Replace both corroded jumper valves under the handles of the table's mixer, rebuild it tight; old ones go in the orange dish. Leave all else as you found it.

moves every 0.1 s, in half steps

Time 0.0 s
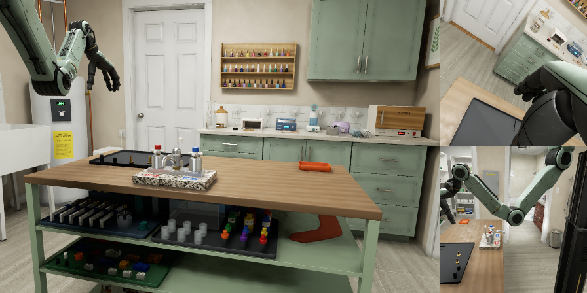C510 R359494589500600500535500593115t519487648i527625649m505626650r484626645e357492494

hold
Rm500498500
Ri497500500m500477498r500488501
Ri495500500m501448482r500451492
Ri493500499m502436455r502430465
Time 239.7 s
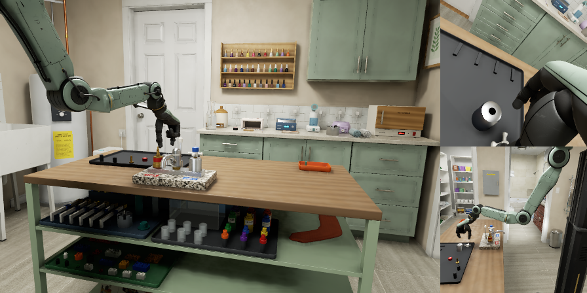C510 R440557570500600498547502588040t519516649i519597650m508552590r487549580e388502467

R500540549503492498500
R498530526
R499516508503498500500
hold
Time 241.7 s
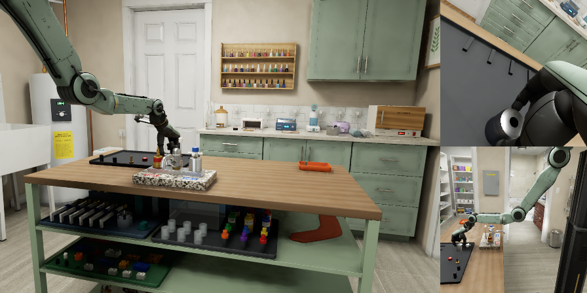C510 R439572578501600500543500590031t519521649i519590650m508552590r487549580e390498474

Rt500503500i500495500
Rt500504500i500495500
Rt500502500i500497500
Rt501509498i501491498m500500497r500500498
Rt501516497i502484497m500499496r500500496
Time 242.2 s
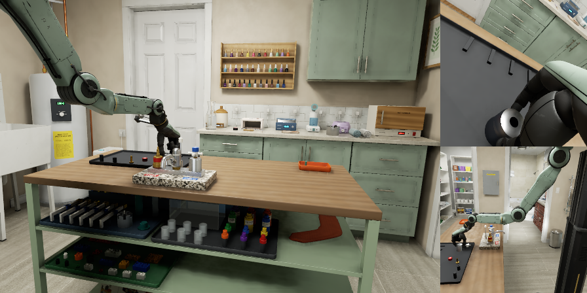C510 R439572578500600500543500590026t519524648i519586650m508552588r487549579e390498474

Rt502519496i503482496
R500498500t502520496i503481496m500500496r500500496
R500488500m500500496r500500497
R501476494m500500496r499500497
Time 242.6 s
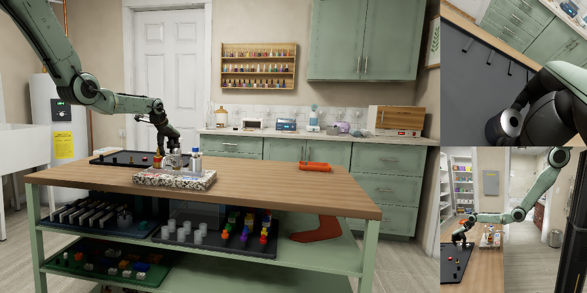C510 R439570578501600500543500590025t520525648i520586650m508552583r487549574e390499474

R501460477501500502500t501519496m500500496r499500497
R501450460
R503442442m500500496r500501497
R503438427
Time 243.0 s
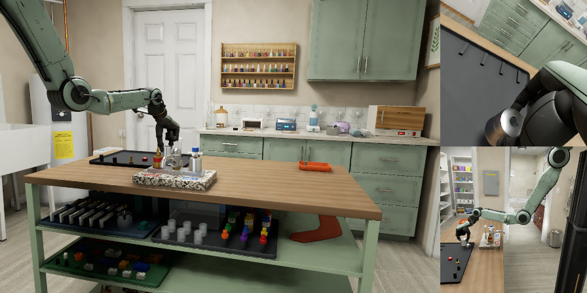C510 R439559568500600501543499590025t519525648i520586650m508552578r486550570e387503465

R502438416m500501497r500501497
R505438409498498501500
R505440406m500502499r500501498
R506444403
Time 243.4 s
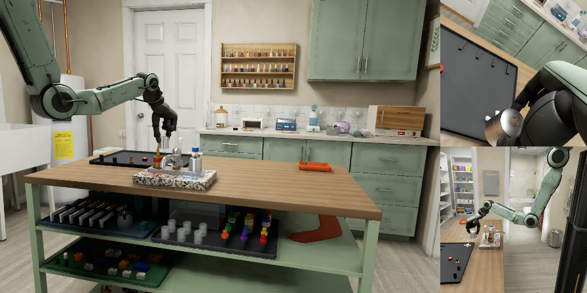C510 R440545548500600501542499591026t519525648i520586650m508553576r486551568e383508452

R503448400
R505452399
R505462396497498500500
R505476396
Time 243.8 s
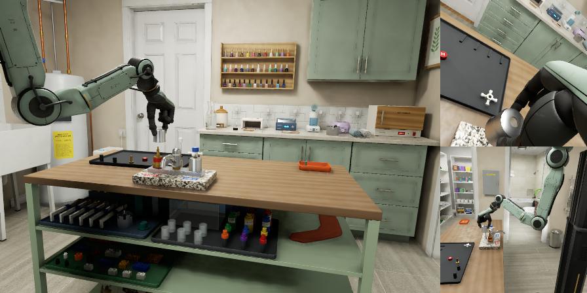C510 R441536525501600501542499591026t519525648i520586650m508554576r486551567e377511440

R504512422
R503552459
R502572486
R500570497
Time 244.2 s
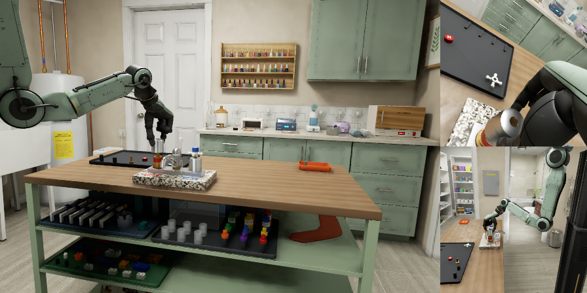C510 R442547517500600500542500591026t519525648i520586650m508554576r486551567e372513433

R500556500
R500540500
R499522498
hold
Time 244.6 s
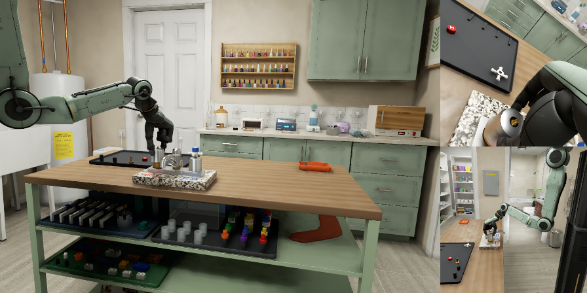C510 R442554517500600500542500591026t519525648i520586650m508554576r486551567e370513432

hold
hold
R500500500t502519497r500501500
hold
R502502499
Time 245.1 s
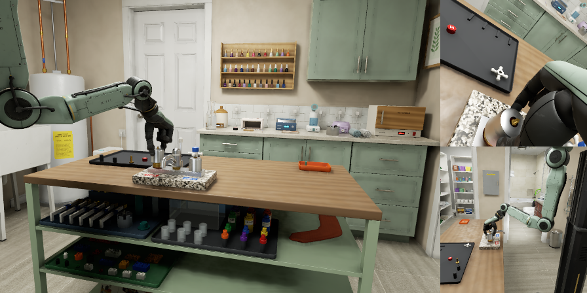C510 R442554517500600500542500591026t520525649i520586650m508554576r486552567e370513432

R502506499
R501510502
R500510500
R500510500
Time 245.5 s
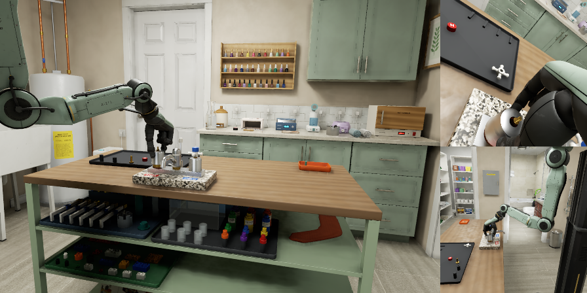C510 R442556517500600500542500591026t520525649i520586650m508554576r486552567e370513431

R500510500
R500510500
R500510500
R500510500
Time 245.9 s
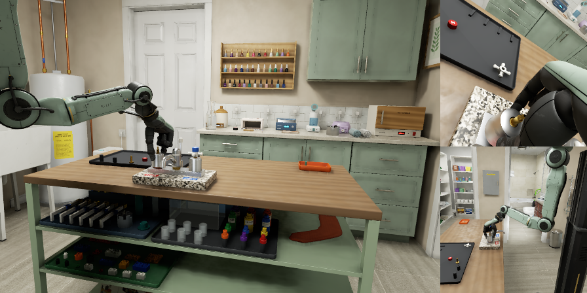C510 R442559517500600500542500591026t520525649i520586650m508554576r486552567e370513431

R500510500
R500508500
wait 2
Rt502516497i502484497
Rt501507499i501493499
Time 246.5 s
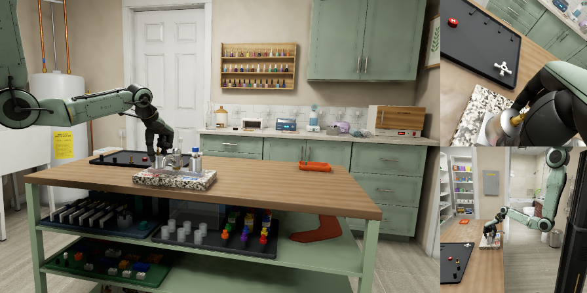C510 R442560517500600500542500591026t520525649i520586650m508554576r486552567e369513431

R500500500500502500500t500499500i500501500
hold
R500500500500502500500t500499500
R500498500i500501500
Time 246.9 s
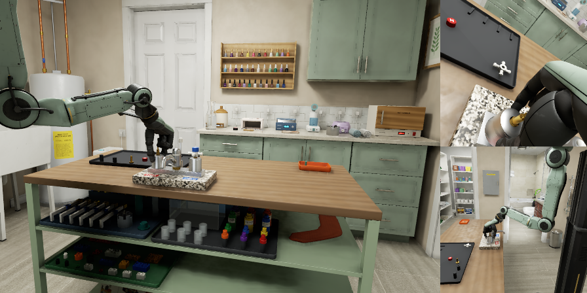C510 R442560517500600500543500590029t520523649i520588650m508554576r486552567e369513431

R500488500500498500500t500498500i500502500
R500474500t500494500i500506500m500499503r500499502
R500450500t500493500i500507500m500499507r500497507
R500432503500504500500t500495500i500505500m500498509r500497508
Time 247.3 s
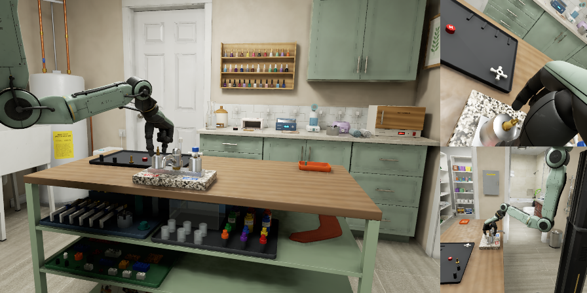C510 R442552517500600500542500591037t520517649i520595650m508552581r486550572e370513432

R501420516500514500500t500498500m500500507r500498508
R504424534498522501500m500500506r500499505
R511464565498526501500r500500504
R515512592498528501500m500500503
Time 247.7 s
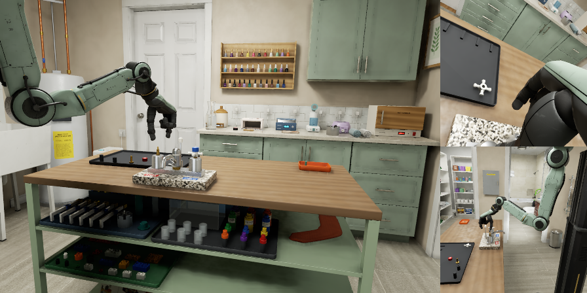C510 R443541527500600500557500582039t520516649i520596650m508552588r486548579e375512438

R517540601500528500500
R517550598502528499500
R514556593502528499500
R513560588502528499500
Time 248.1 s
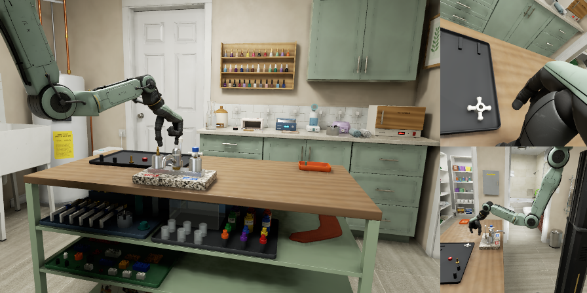C510 R447552548500600499573501568039t520516649i520596650m508552590r486549580e382509452

R513562581502526499500
R512562572502524499500
R508556553502518499500
R506546533502512499500
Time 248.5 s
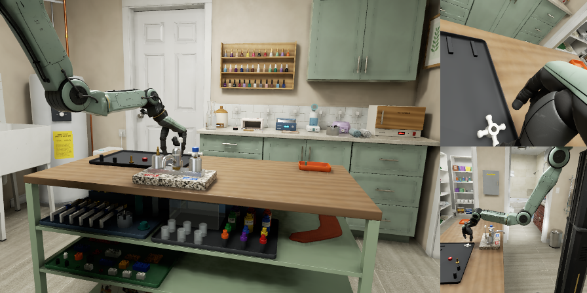C510 R449564562500600499583501555039t520516649i520596650m508552590r486549580e386503465

R502528513502508499500
hold
hold
R502528499500498500500t500501500i500499500
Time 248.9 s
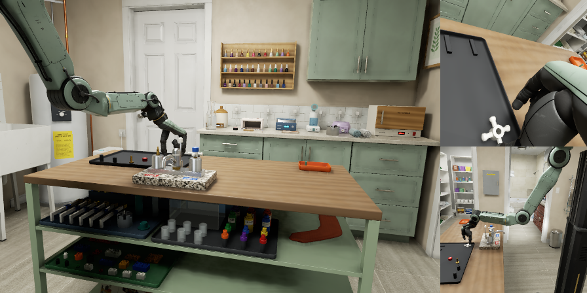C510 R449567563500600500585500553039t520516649i520596650m508552590r486549580e386502467

R503552500t500505500i500495500
R503552500500498500500t500508500i500492500
R502538499502498499500t500505500i500495500
R500520497502498499500t500504500i500495500
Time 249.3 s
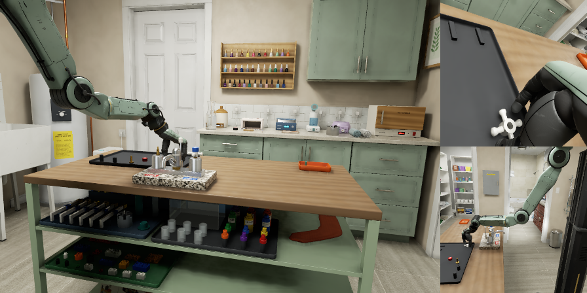C510 R450577563500600500584500555029t520522649i520589650m508552590r486549580e387502469

R498506497t500504500
Ri500497500
Rt500504499i500495499m500500499
R501500502t500501500i500498500m499500500
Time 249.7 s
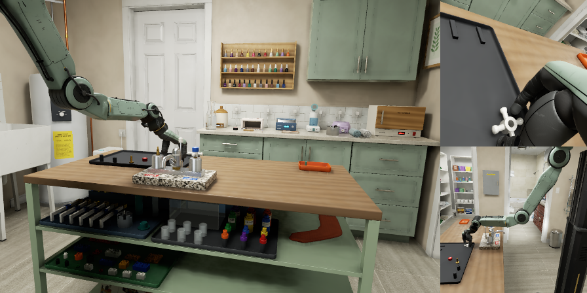C510 R450577563500600500583500555022t520527649i520584650m508552589r486549580e387502468

Rt500504500i500496500
Ri500497500m500500501
Rt499505500i500495500
Rt499505500i500495500
